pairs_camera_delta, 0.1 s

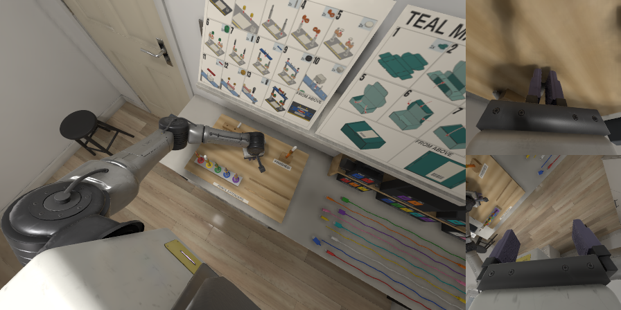R 348 212 151, 0 36 93, 50 81 -32, 94. L 98 7 820, 0 34 94, -99 15 -5, 12. Base. Head 37 69. Camera 813, 0 -36 -93

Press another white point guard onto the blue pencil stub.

R: position x=+0 y=+0 z=+0 | L: position x=-1 y=-7 z=-20 rotation rx=+5.7 ry=-1.5 rz=-11.7 grip=-12 | base forward=+0 left=+0 turn_left=+0.0
